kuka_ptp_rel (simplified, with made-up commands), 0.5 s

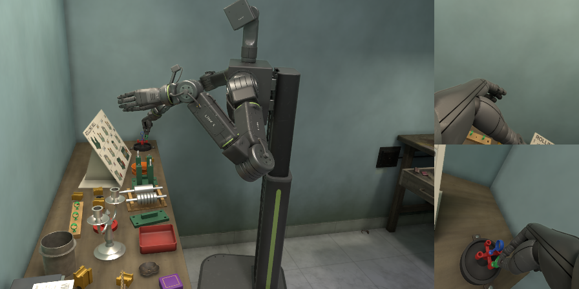R joints 63 59 -88 92 35 -58 90, 565 -359 91, 4 6 -100, 82 -57 0, 0, tips 13 33 105, 14 44 106, 6 36 62, -9 34 55, -18 33 50. L joints -19 49 54 138 71 -60 85, 420 360 444, 63 -71 -31, -75 -67 1, 81, tips 13 10 103, 18 -89 104, 3 -90 105, -11 -90 102, -24 -88 86. Torso joints 801. Base. Camera 106 1467 689, 4 -94 -33, -100 -5 5

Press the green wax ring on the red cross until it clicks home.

R: PTP_REL {A1 0.19, A2 -1.13, A3 -2.26, A4 -2.13, A5 -0.58, A6 1.98, A7 1.33}
R: GRIP(0.4)
R: SET_thumb({thumb_x -0.1, thumb_y 5.0, thumb_z -1.5})
R: SET_index({index_x 0.8, index_y -7.4, index_z -2.7})
R: SET_middle({middle_x 0.0, middle_y 0.0, middle_z -3.1})
R: SET_ring({ring_x 0.0, ring_y 0.0, ring_z -3.1})
R: SET_little({little_x 0.9, little_y -0.1, little_z -1.7})
L: PTP_REL {A1 0.12, A2 0.27, A3 -0.56, A4 -0.13, A5 -0.41, A6 0.22, A7 0.27}
